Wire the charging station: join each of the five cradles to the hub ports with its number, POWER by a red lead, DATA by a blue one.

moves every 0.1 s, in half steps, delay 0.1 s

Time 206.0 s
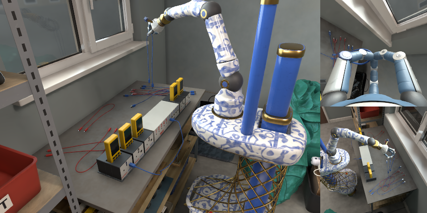C528 R482566644447550569553457573000t500492633i505503635m494505633e559528534

hold
hold
hold
R483504480499502498500
R464508458496502495500
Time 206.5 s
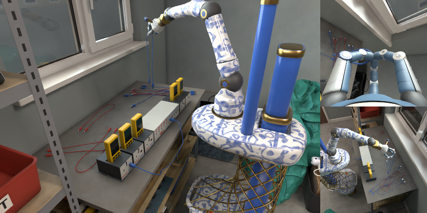C528 R481566643448550569554457573000t500492633i505503635m494505633e558528533

R441512435495502494500
R428516419493502495500
R419520409492502494500
R416520406492502494500
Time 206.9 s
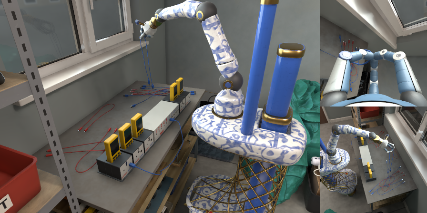C528 R467570627450556566553459574000t500492633i505503635m494505633e551529524

R415520404492502494500
R417522403492502494500
R418524404492502494500
R416524406493502495500e451526471
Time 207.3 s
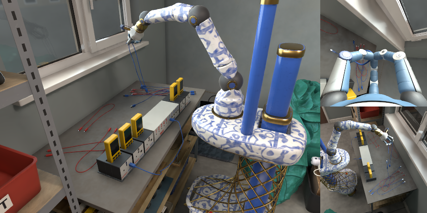C528 R448575606454562564552461576000t500492633i505503635m494505633e540533515

R416526406493502495500e449530475
R419528406492502494500
R421532405492502494500
R422538406490500495500
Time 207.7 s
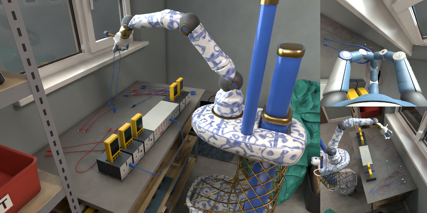C528 R430581585458567561552463577000t500492633i505503635m494505633e528540509

R427548409489500494500
R442564418488502492500
R477586446487500490500
R514602480485500492500
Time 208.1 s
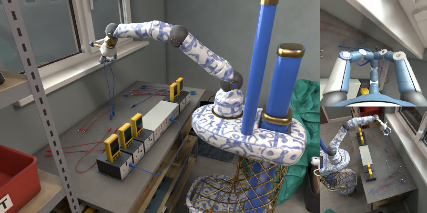C528 R418596568463575555551467580000t500492633i505503635m494505633e518551506

R548602516485500492500t500512491i484490483m516490486
R567596538487500490500t500514489i481489480m518488483
R576590551489500491500t500515488i479488478m520487481
R579584556489500491500t500517486i477487474m522486478
